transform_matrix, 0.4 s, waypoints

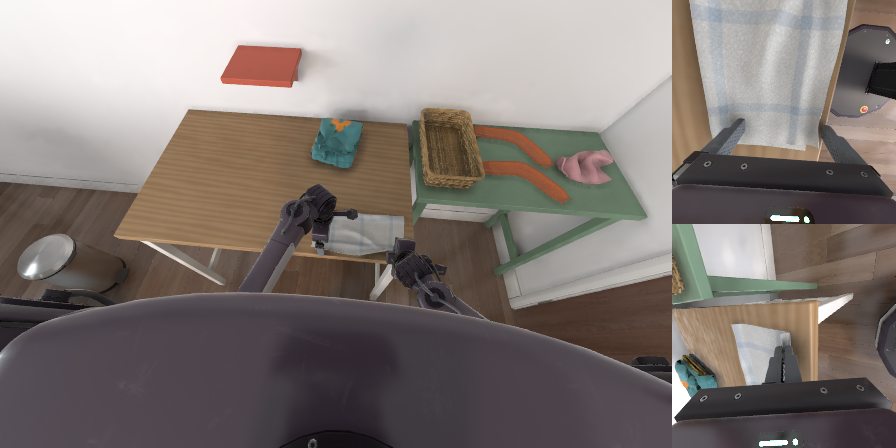R 412 -157 22, 57 0 -82, -82 0 -57, 2. L 444 79 14, -1 0 -100, -100 0 1, 110. Base. Camera 117 5 728, 47 5 -88, 10 -99 0
right matrix: -0.005 -0.823 0.568 0.412 -1.000 0.005 -0.002 -0.157 -0.001 -0.568 -0.823 0.022; gripper: 0.002
left matrix: -0.003 -1.000 -0.010 0.444 -1.000 0.003 0.000 0.079 0.000 0.010 -1.000 0.014; gripper: 0.110
base: 0.000 0.000 0.000

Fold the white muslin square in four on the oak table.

right matrix: -0.004 -0.791 0.612 0.411 -1.000 0.004 -0.001 -0.158 -0.002 -0.612 -0.791 0.023; gripper: 0.012
left matrix: 0.003 -1.000 -0.025 0.442 -1.000 -0.003 0.004 0.080 -0.004 0.025 -1.000 0.010
base: 0.001 0.000 0.000
